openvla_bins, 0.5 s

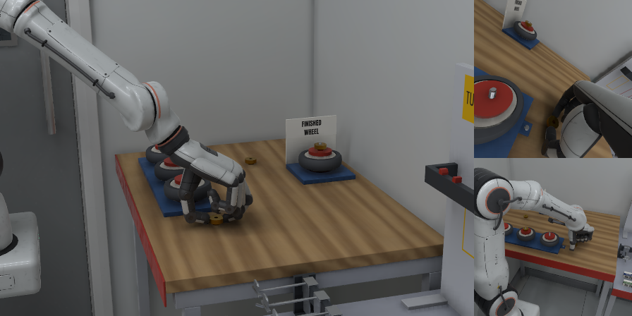R -40 135 1546, 2 96 30, 99 -5 11, 11, tips 24 43 154, 25 88 156, 9 61 103, -14 57 92, -30 56 83. Base. Camera 590, -2 -95 -30

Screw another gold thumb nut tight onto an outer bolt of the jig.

123 102 130 128 109 122 0 129 131 128 128 126 128 128 128 123 128 128 123 128 129 124 128 128 128
